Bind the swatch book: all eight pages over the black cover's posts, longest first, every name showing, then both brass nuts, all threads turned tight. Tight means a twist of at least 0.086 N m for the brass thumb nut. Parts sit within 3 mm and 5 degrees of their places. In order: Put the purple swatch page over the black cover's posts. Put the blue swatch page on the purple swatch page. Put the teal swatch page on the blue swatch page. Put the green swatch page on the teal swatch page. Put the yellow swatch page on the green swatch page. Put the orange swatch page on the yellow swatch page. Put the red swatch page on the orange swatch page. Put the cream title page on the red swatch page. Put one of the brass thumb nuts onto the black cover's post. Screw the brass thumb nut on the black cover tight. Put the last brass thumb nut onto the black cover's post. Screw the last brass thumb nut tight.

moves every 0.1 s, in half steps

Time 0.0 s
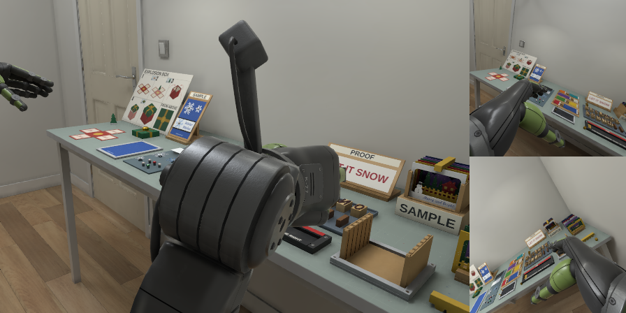C517 R513535353475530592597502525096t515488623i521606624m504606625r487607622l472604602e473590285 L392533451584552513498526404096t515512623i521394624m504394625r487393622l472396602e315583420

R497498501 L497498501
R497492501 L497494501
R497478501e500482500 L497480501e500482500
R498462499e500464500 L498462499e500464500
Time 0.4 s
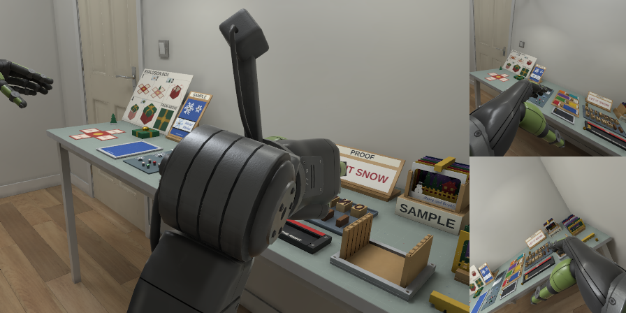C517 R513534353475530592597503525096t515488623i521606624m504606625r487607622l472604602e473589285 L392531451584552513498526404096t515512623i521394624m504394625r487393622l472396602e315581421

R498450499e503452499 L497450501e502452501
R497446501e506450499 L497448501e504450505
R497448501e504454501 L497450501e502454504
R497454501e500458500 L498456499e500458500
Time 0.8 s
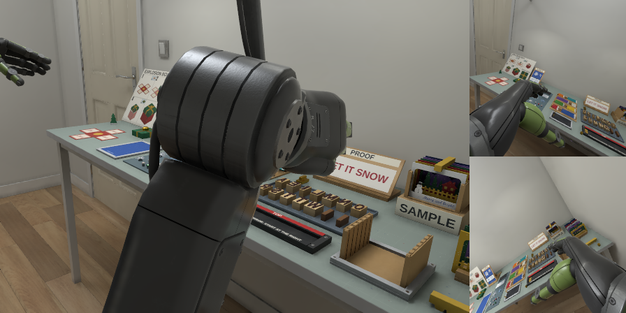C517 R513521353475530592597502525096t515488623i521606624m504606625r487607622l472604602e474578285 L392519451584552513498526404096t515512623i521394624m504394625r487393622l472396602e315570422

R497466501e493466500 L497466501e495466494
R497480501e489478502 L497480501e492480490
L496494499
L497500498
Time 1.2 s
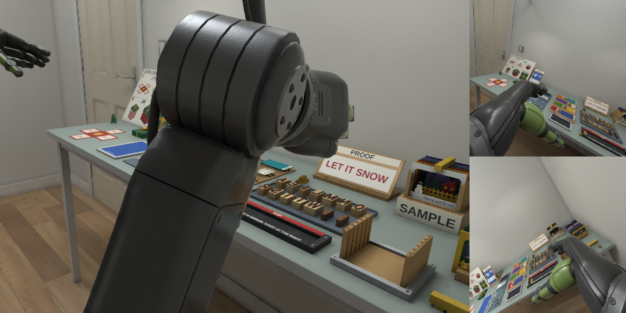C517 R513518353475530592597502525096t515488623i521606624m504606625r487607622l472604602e473573285 L392516451584552513498526404096t515512623i521394624m504394625r487393622l472396602e314565420

hold
hold
hold
B502500500
B508502500
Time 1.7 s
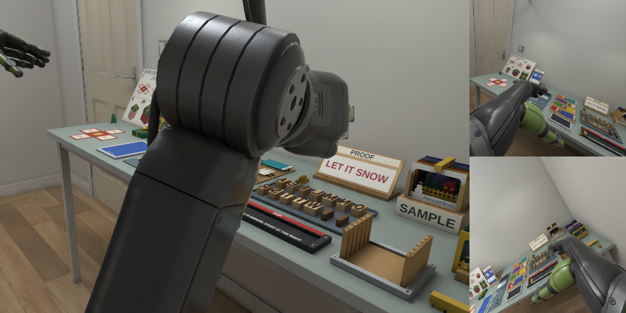C517 R513518353475530592597502525096t515488623i521606624m504606625r487607622l472604602e473573285 L392516451584552513498526404096t515512623i521394624m504394625r487393622l472396602e315565420

R497498501 B516503499
B524505498
B531506498
B537508498
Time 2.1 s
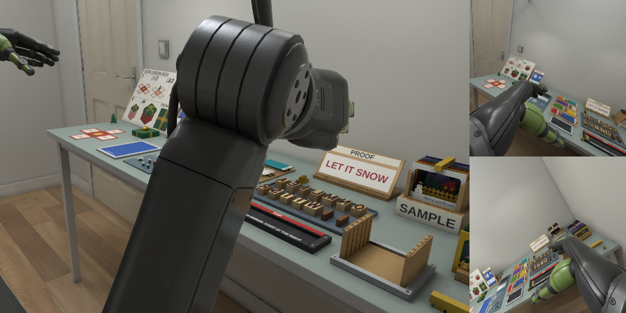C517 R516518361476529592597502525096t515488623i521606624m504606625r487607622l472604602e475573294 L395516459585552513498527404096t515512623i521394624m504394625r487393622l472396602e318565430

B542509498
B548510497
B553510496
B557511496
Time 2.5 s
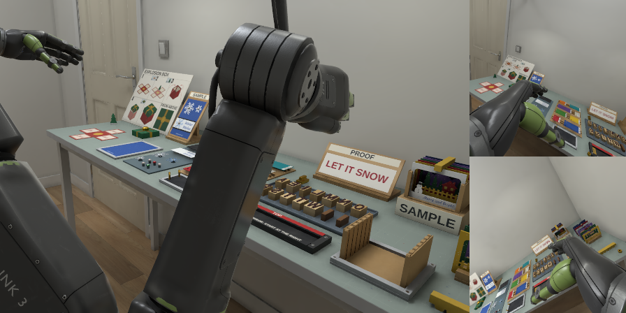C517 R521518377476529593597502524096t515488623i521606624m504606625r487607622l472604602e481573313 L401516476585552512497527404096t515512623i521394624m504394625r487393622l472396602e324565451

B559512497
B562513497
B564513496
B565513496
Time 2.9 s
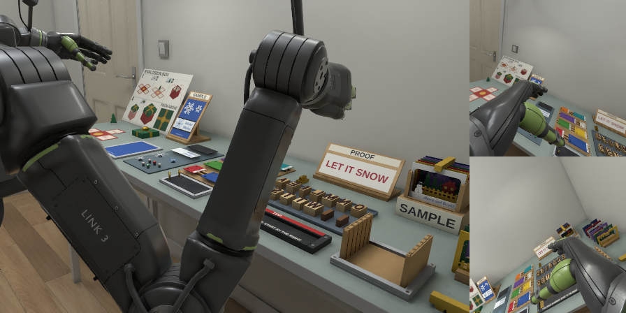C517 R530518405477530593597502523096t515488623i521606624m504606625r487607622l472604602e488573338 L411516506585552511496526404096t515512623i521394624m504394625r487393622l472396602e333565477

B564512496
B563512496
B561512496
B558512496
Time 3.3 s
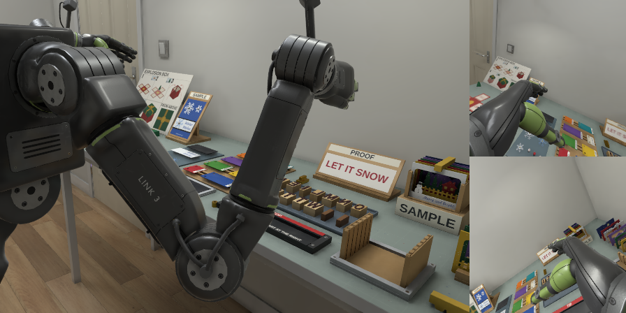C517 R538518427478530593598502522096t515488623i521606624m504606625r487607622l472604602e496573364 L421516529585552510495526404096t515512623i521394624m504394625r487393622l472396602e343565505

B554511497
B550510497
B545509497
B539508497
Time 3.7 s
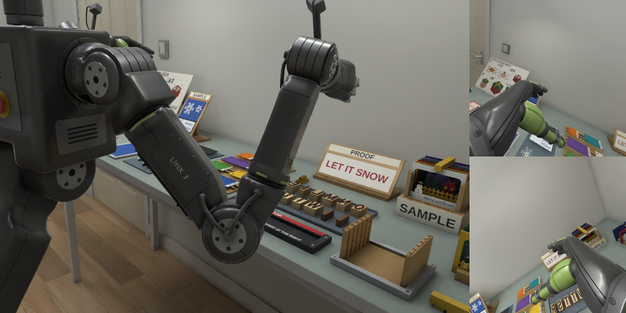C517 R546518448479530593598502521096t515488623i521606624m504606625r487607622l472604602e503573384 L429516551585552509494526404096t515512623i521394624m504394625r487393622l472396602e351565526

B533507498
B526505499
B518504499
B511502499
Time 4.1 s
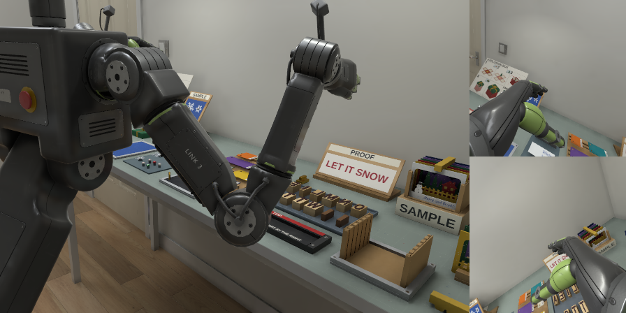C517 R550518461480530593598502520096t515488623i521606624m504606625r487607622l472604602e507573395 L434516564585552508494526404096t515512623i521394624m504394625r487393622l472396602e355565538

hold
hold
hold
hold
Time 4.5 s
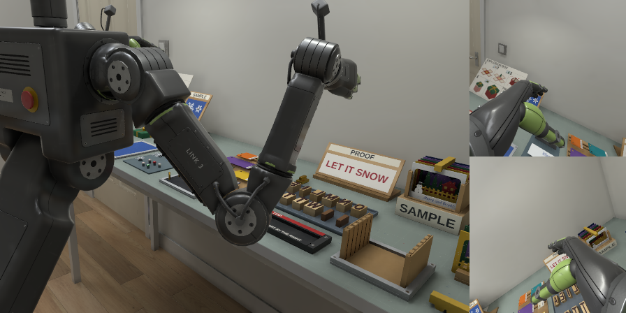C517 R551518461480529593598502520096t515488623i521606624m504606625r487607622l472604602e507573396 L435516565585552509493527404096t515512623i521394624m504394625r487393622l472396602e356565539

hold
hold
hold
hold
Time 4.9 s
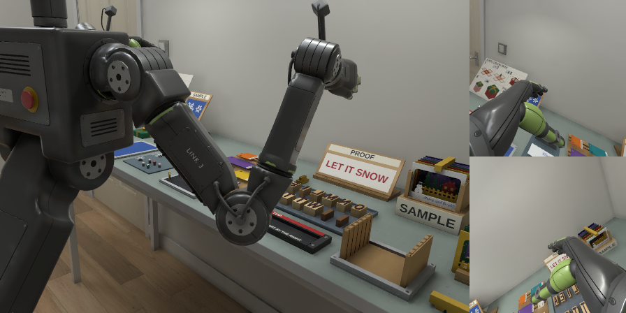C517 R551518462480530593598502520096t515488623i521606624m504606625r487607622l472604602e507573396 L435516566585552508493526404096t515512623i521394624m504394625r487393622l472396602e356565539

hold
E505510
E516535
E530567
E541591
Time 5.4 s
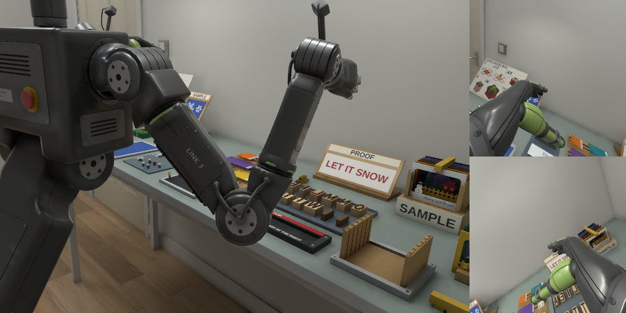C517 R551518462480530593598502520096t515488623i521606624m504606625r487607622l472604602e507573396 L435516566585552508493526404096t515512623i521394624m504394625r487393622l472396602e356565539

E544597
E537580
E523550
hold
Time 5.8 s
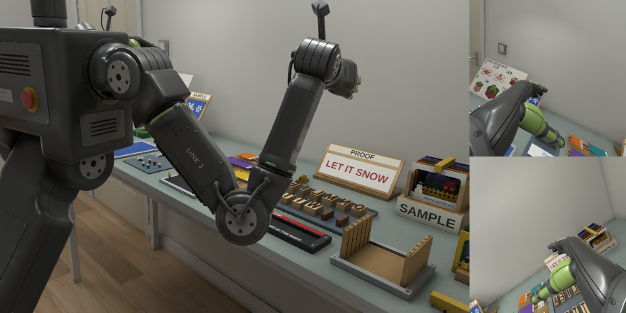C517 R551518462480530593598502520096t515488623i521606624m504606625r487607622l472604602e507573396 L435516566585552508493526404096t515512623i521394624m504394625r487393622l472396602e356565539

hold
hold
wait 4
Rr500497501
Ri501500500m501500500r500476499l501488505
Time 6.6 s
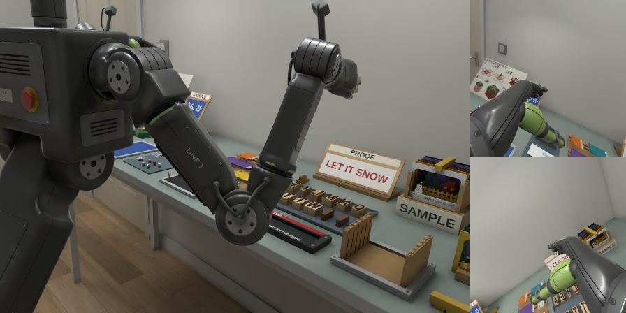C517 R551518462480530593598502520096t515488623i521606624m504606625r487606622l472604602e507573396 L435516566585552508493526404096t515512623i521394624m504394625r487393622l472396602e356565539

Ri502500500m502500500r501442481l504457504
Ri502500500r502440455l507438480
Rr503463450l506451456
Rr501489468l503479457
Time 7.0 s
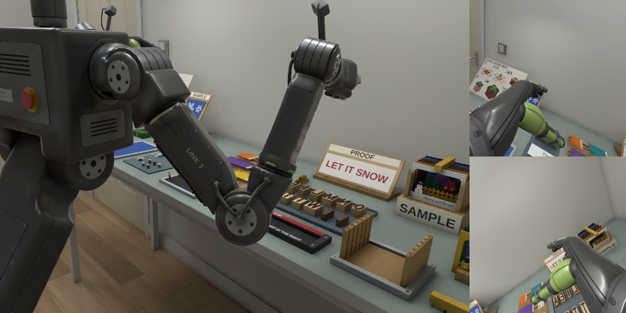C517 R551518462480530593598502520096t515488623i523605624m506606625r489540581l478541585e507573396 L435516566585552508493526404096t515512623i521394624m504394625r487393622l472396602e356565539

Rr501499489l500498479
Rl501500495
R496500504499500499500t500508501i500489501m500492500r500501495l500501496
R490506513496498499500t500512501i500485501m500488500r500501496
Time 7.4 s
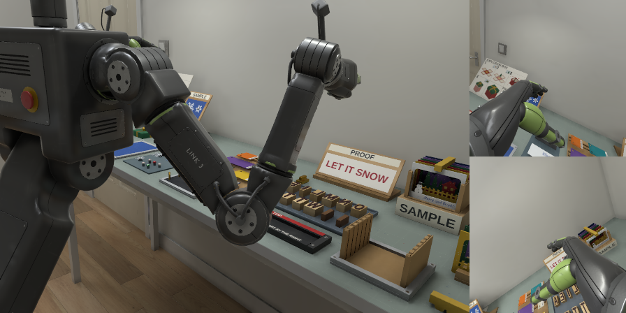C517 R551518462480530593598502520096t515490624i523602625m506604625r490539569l479538562e507573396 L435516566585552508493526404096t515512623i521394624m504394625r487393622l472396602e356565539

R482514527490496496500t500513501i501487500m500488500
R472524545484492490500t500511500i501496500m500489500
R464532562479490487500t500506500i500497500m500495500
R458540577474488486500t500504500m500496500
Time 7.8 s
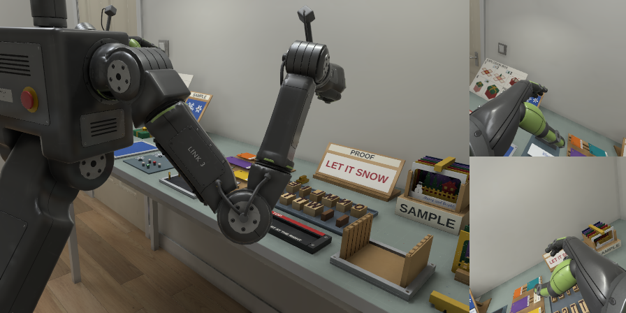C517 R546524471477541588597499525071t515504624i524590625m506590625r490540566l478540560e508572395 L435516565585552508493526404096t515512623i521394624m504394625r487393622l472396602e356565539

R454544584472486486500t500505500i500495500r500500499
R451548587472486486500t500501500i500499500
R452546585472486486500e540462511
R451546587470486485500e550454524
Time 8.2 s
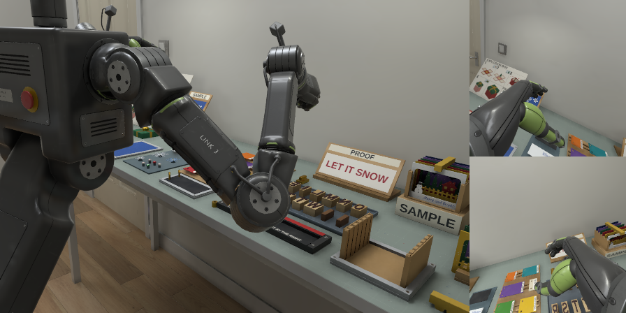C517 R536536489474562574593496536066t515507624i524587625m506589625r490540566l478540560e514565395 L435516566585552509493526404096t515512623i521394624m504394625r487393622l472396602e356565539

R451546587470486485500t500499500e554448536
R451546587473486485500e550454555
R452546585473488485500e539472583
R451548587470488485500e525494609
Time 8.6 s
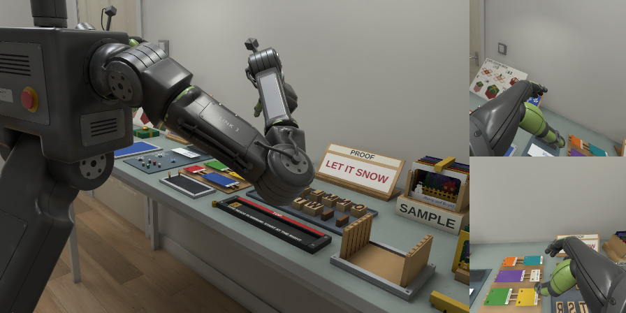C517 R526547508475579556588495546067t515506624i524588625m506589625r490540566l478540559e524557407 L435516566585552509494526404096t515512623i521394624m504394625r487393622l472396602e356565539

R450546588470486485500e508506623
R450546588472484483500e494508623
R448546587473486485500
R448548587472486486500
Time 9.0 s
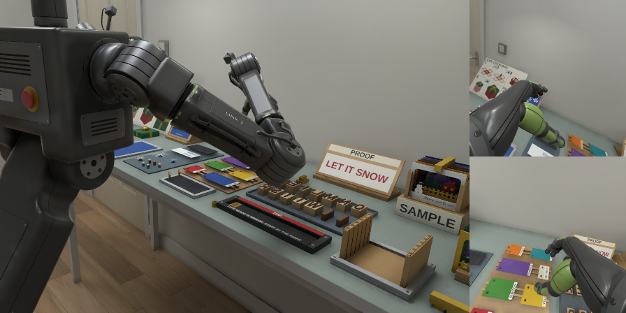C517 R516559526480591535583496556067t515506624i524588625m506589625r490540566l478540559e524558434 L435516566585552508493526404096t515512623i521394624m504394625r487393622l472396602e356565539

R447548588470486485500e481482610
R448548587472486483500e485460600
R452550585473486485500e479456595
R455556582474488486500e471458592
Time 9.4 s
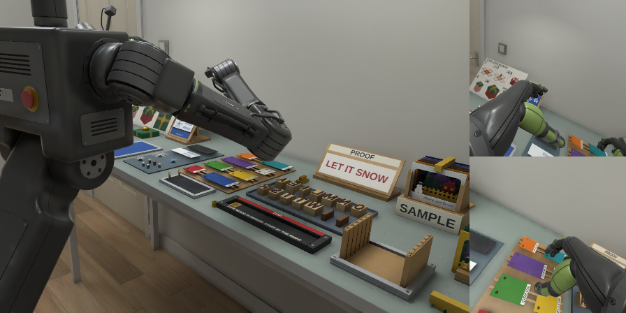C517 R507569543487598515577500564067t515506624i524588625m506589625r490540566l478540559e520551457 L435516566585552508494526404096t515512623i521394624m504394625r487393622l472396602e356565539

R459564572477488486500
R472570557486492486500e464486557
R482570538494494489500e473498533
R494558520501498493500e485506513
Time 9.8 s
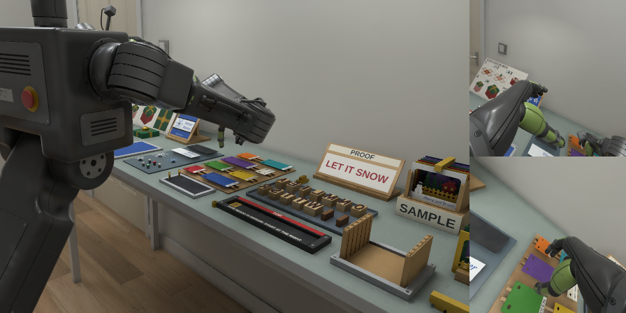C517 R499585558499600499571502570067t515506624i524588625m506589625r490540566l478540559e512547470 L434516566585552508494526404096t515512623i521394624m504394625r487393622l472396602e356565539

R499544507503500497500e494506503
R501528501504500499500e500498503
R500518500e503496500
R501510499501500499500
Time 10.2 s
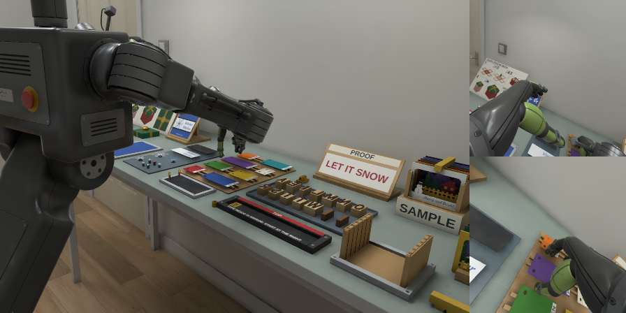C517 R499592559501600500571499570067t515506624i524588625m506589625r490540566l478540559e512547470 L435516566585552508493526404096t515512623i521394624m504394625r487393622l472396602e356565539

R501506499
hold
hold
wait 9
R499496496
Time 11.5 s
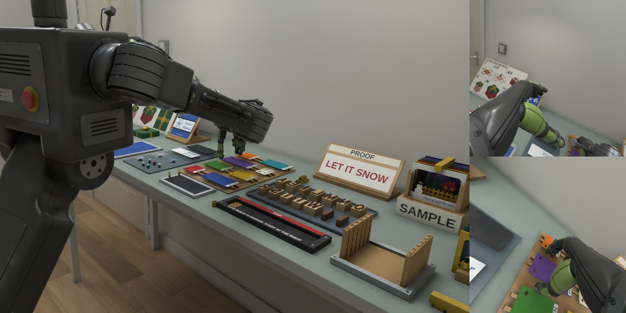C517 R500594559501600500571499570067t515506624i524588625m506589625r490540566l478540559e512547470 L435516566585552508493526404096t515512623i521394624m504394625r487393622l472396602e356565539

hold
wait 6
R501498499
R506502497
R511506497
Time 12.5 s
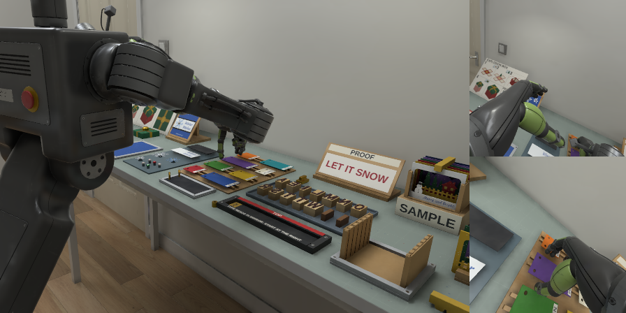C517 R500593559501600500571499570067t515506624i524588625m506589625r490540566l478540559e512547470 L435516566585552508493526404096t515512623i521394624m504394625r487393622l472396602e356565539

R513510499503500500500
R513510499
R508506497
hold
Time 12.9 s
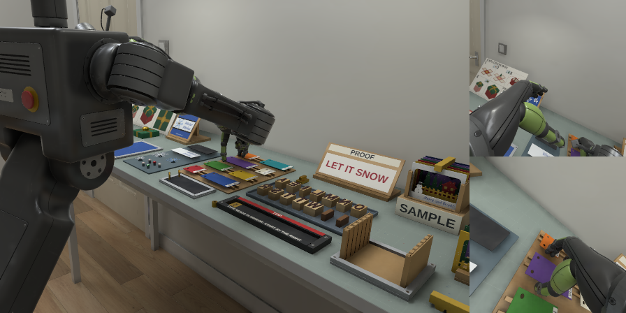C517 R502596559501600502571498570067t515506624i524588625m506589625r490540566l478540559e513548469 L435516566585552508493526404096t515512623i521394624m504394625r487393622l472396602e356565539

hold
hold
R500502497
R500506497
R501508499
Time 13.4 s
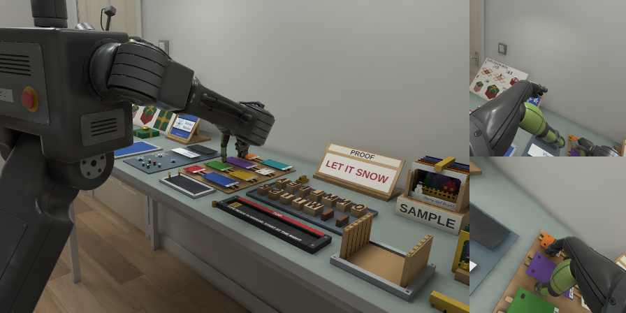C517 R502597559501600502571498570067t515506624i524588625m506589625r490540566l478540559e513548469 L435516566585552508493526404096t515512623i521394624m504394625r487393622l472396602e356565539

R500506500
R499504499
R499502499
R500502497
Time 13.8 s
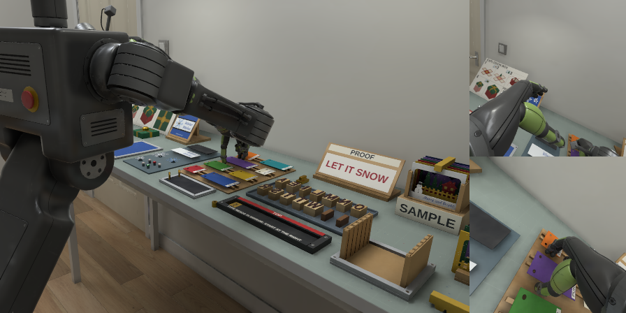C517 R502598560501600502571498570067t515506624i524588625m506588625r490540566l478540559e512549469 L435516566585552508493526404096t515512623i521394624m504394625r487393622l472396602e356565539

R500502497
R500502497
R500498497
hold
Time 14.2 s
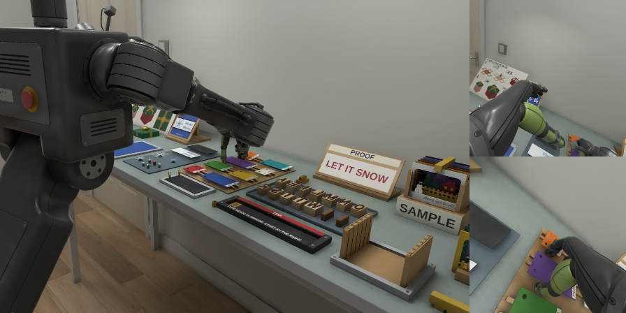C517 R502599559501600501571498570067t515506624i524588625m506588625r490540566l478540559e512549469 L435516566585552508493526404096t515512623i521394624m504394625r487393622l472396602e356565539

hold
hold
hold
hold
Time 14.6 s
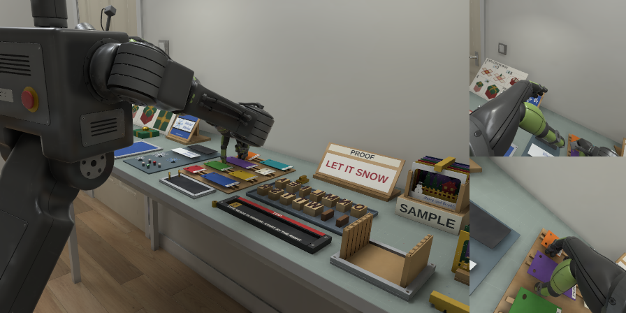C517 R502599559501600502571498570067t515506624i524588625m506588625r490540566l478540559e512549469 L435516566585552508493526404096t515512623i521394624m504394625r487393622l472396602e356565539

R497496497
R494496497
R494496497
hold
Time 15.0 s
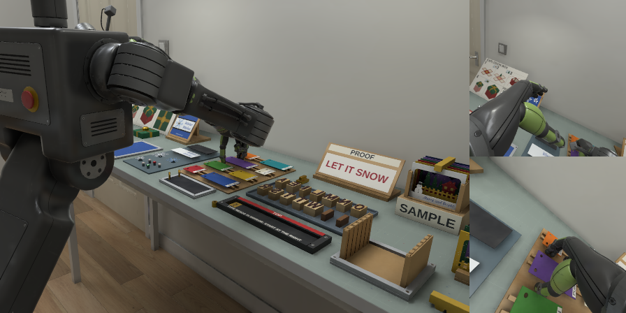C517 R502598559501600502571498570067t515506624i524588625m506588625r490540566l478540559e512549469 L435516566585552508493526404096t515512623i521394624m504394625r487393622l472396602e356565539

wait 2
Rt500505500i500495500m501495500
hold
Rt500505500i500495500m500495500
Rt500505500i500495500m500495500
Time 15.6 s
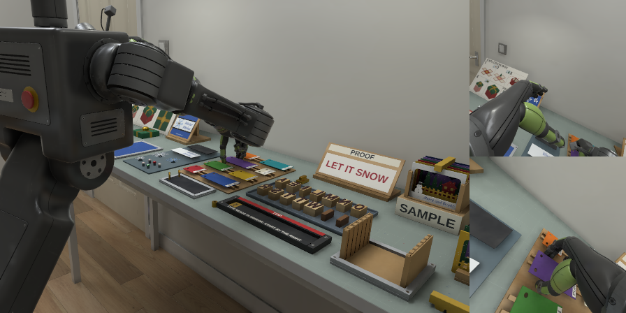C517 R502598559501600502571498570058t515511624i524583625m507584625r490540566l478540559e512549469 L435516566585552508493526404096t515512623i521394624m504394625r487393622l472396602e356565539

Ri500495500m500495500
Rt500504500i500495500m500495500
Rt500501500i500499500m500499500
Rt500506500i500498500m500498500r500500499l501500499
Rt500508499m500498499r500500497l501500497
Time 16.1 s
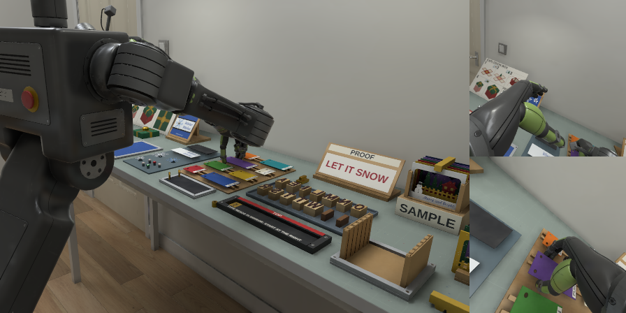C517 R502598559501600502571498570053t515512625i524580626m507580626r490540565l479540559e512549469 L435516566585552508493526404096t515512623i521394624m504394625r487393622l472396602e356565539

Rt500509499i500497499m500497499
Ri500496499m500496499r500500497l500500497
Rr500500497l500500498
Rl500500498
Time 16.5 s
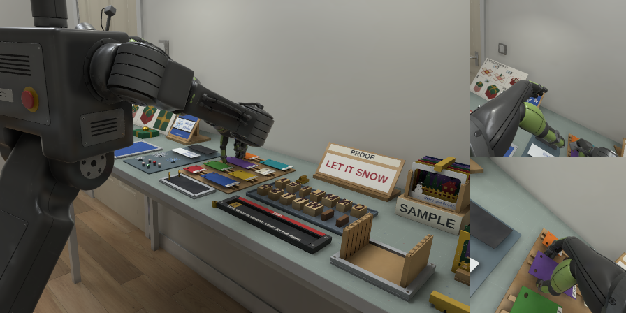C517 R502598559501600502571498570052t515513624i524580625m507580625r490540561l479540555e512549469 L435516566585552508493526404096t515512623i521394624m504394625r487393622l472396602e356565539

Ri499496500r500500497l500501498
hold
R500490497
R500476497500502500500t501508500r499501499l500501498
R496460493
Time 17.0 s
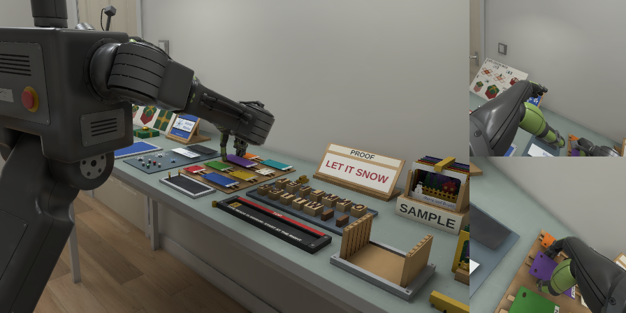C517 R501595559501600502572498569052t515513624i523580625m507580625r490540558l478541553e512548469 L435516566585552508493526404096t515512623i521394624m504394625r487393622l472396602e356565539

R489446486
R473452465r500502499
R450474437
R437494418
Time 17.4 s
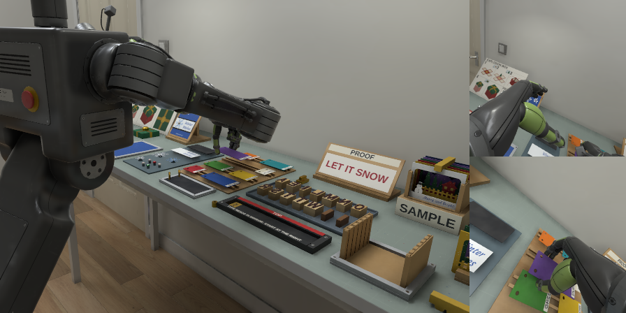C517 R494588550501600502572498569052t515513625i523580625m507580625r490542557l478541552e516546467 L435516566585552508493526404096t515512623i521394624m504394625r487393622l472396602e356565539

R432498413e517500477
R432498413e518474490
R432500413497500500500e518456501
R432500413e511454511
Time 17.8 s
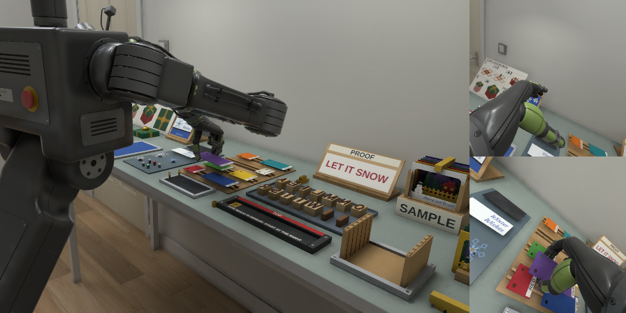C517 R479588531502600502572497570052t515513625i523580625m507580625r490542557l478541552e519542464 L435516566585552508493526404096t515512623i521394624m504394625r487393622l472396602e356565539

R432500413e503456520
R434498416e497458525
R440498424e487462533
R452500438e480468534
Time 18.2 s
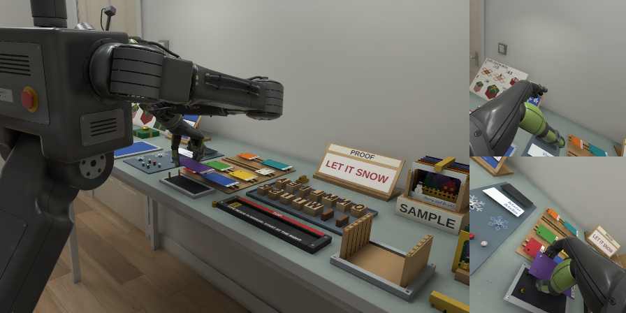C517 R466587514501600502572498570052t515513625i523580625m507580625r490542557l478541552e519533469 L435516566585552508493526404096t515512623i521394624m504394625r487393622l472396602e356565539

R464502454e483476528
R477504469e487480521
R487508485e490484516
R496510493e494488509
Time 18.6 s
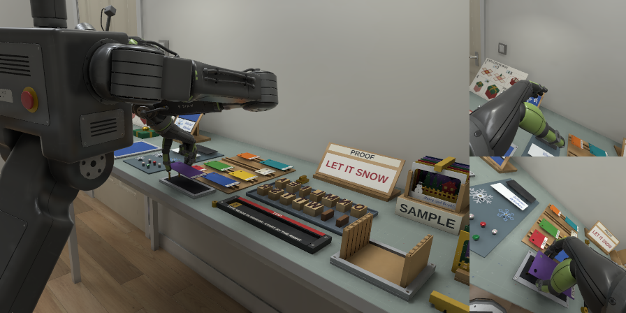C517 R461589509501600501572498570052t515513625i523580625m507580625r490542557l478541552e516529474 L435516566585552508493526404096t515512623i521394624m504394625r487393622l472396602e356565539

R500508497e497486506
R501506499e496490504
hold
hold
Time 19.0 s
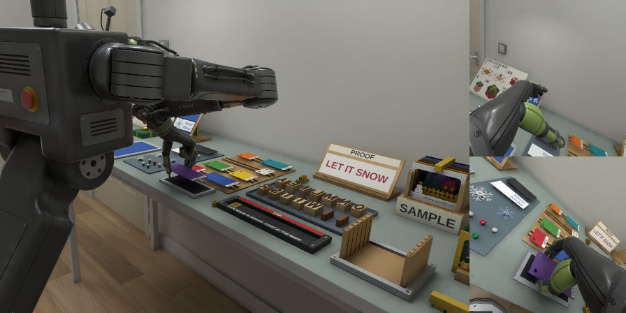C517 R461591509501600501572498570052t515513625i523580625m507580625r490542557l478541552e515527475 L435516566585552508493526404096t515512623i521394624m504394625r487393622l472396602e356565539

hold
hold
R500498497
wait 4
R499500499
R497504500499500499500e496494507
R497508500e496486510
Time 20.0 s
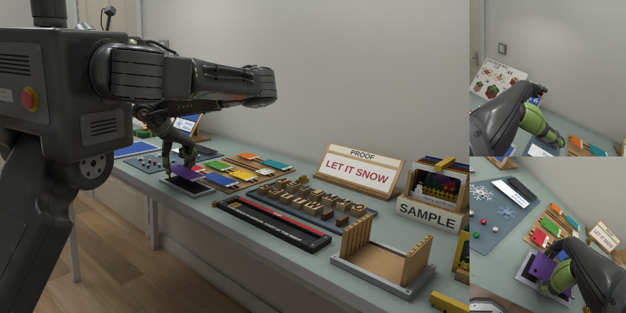C517 R461591509502600500572498570052t515513625i523580625m507580625r490542557l478541552e515527475 L435516566585552508493526404096t515512623i521394624m504394625r487393622l472396602e356565539

R499510501e492482511
R500508500
R500506497
R500506497
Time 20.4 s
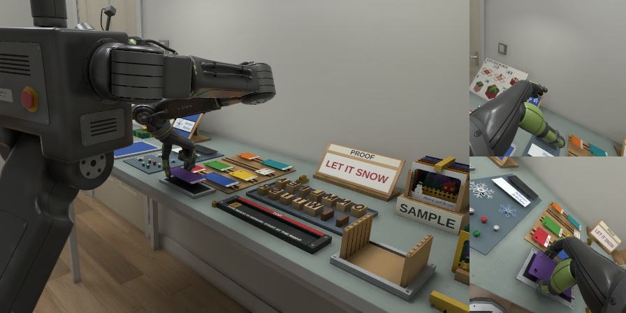C517 R461593509502600500572498570052t515513625i523580625m507580625r490542557l478541552e513525477 L434516566585552508493526404096t515512623i521394624m504394625r487393622l472396602e356565539

R500506497
R500508497
R500508497
R499508499
